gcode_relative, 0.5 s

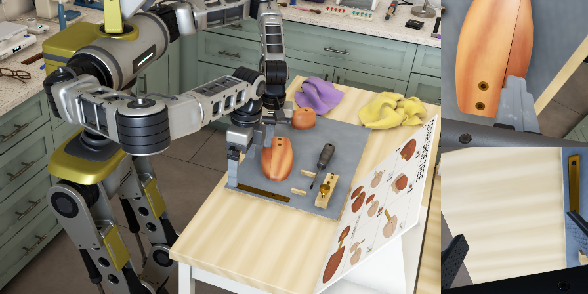R 399 -99 161, 0 0 -100, 0 100 0, 110. L 390 170 67, 0 0 -100, -97 -25 0, 0. Base. Camera 683 -1082 876, -27 79 -55, 94 35 4

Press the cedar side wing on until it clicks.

T1 G91 G1 X-0.1 Y-21.8 Z0.2
T2 G91 G1 X0.1 Y-0.8 Z14.8 A0.0 B-0.2 C0.5 S0.5
